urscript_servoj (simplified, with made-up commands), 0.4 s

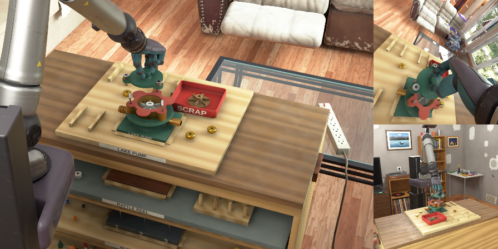R joints 23 22 -5 112 28 4 -27, 541 -218 177, 6 -3 -100, 89 -45 7, 17, tips 15 30 124, 25 62 126, 7 62 125, -10 42 56, -22 42 51. Torso joints 786. Camera -941 -430 1107, 80 5 -60, 9 -100 3
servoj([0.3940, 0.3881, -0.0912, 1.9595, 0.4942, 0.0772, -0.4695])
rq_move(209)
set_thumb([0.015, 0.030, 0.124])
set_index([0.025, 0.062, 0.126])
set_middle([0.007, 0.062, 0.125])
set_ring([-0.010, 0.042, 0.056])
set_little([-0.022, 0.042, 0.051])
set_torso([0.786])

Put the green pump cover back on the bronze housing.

servoj([0.6412, 0.3605, 0.1101, 2.0260, 0.4966, 0.0390, -0.5579])
rq_move(249)
set_thumb([0.019, 0.054, 0.116])
set_index([0.021, 0.049, 0.121])
set_middle([0.006, 0.052, 0.120])
set_ring([-0.011, 0.042, 0.056])
